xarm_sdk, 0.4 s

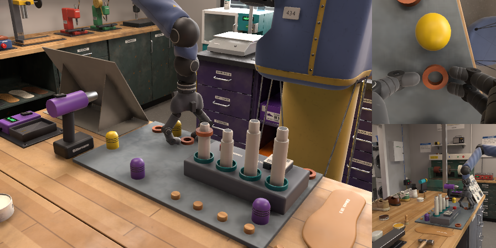R 590 -193 896, -1 0 -100, -91 41 1, 48, tips 0 -36 159, 15 34 160, -15 34 160. Base. Camera 1459 473 1428, -73 -56 -39, -61 79 0
arm.set_servo_cartesian([589.8, -192.6, 896.0, 179.4, 0.0, -114.4])
arm.set_gripper_position(266)
arm.move_thumb(0.0, -35.8, 158.5)
arm.move_index(15.2, 34.5, 160.2)
arm.move_middle(-15.2, 34.4, 160.2)
base.move(0.0, 0.0, 0.0)

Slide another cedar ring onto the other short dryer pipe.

arm.set_servo_cartesian([589.4, -193.4, 893.2, 179.5, 0.1, -114.5])
arm.set_gripper_position(239)
arm.move_thumb(0.0, -32.7, 158.4)
arm.move_index(15.2, 30.2, 159.8)
arm.move_middle(-15.2, 30.2, 159.8)
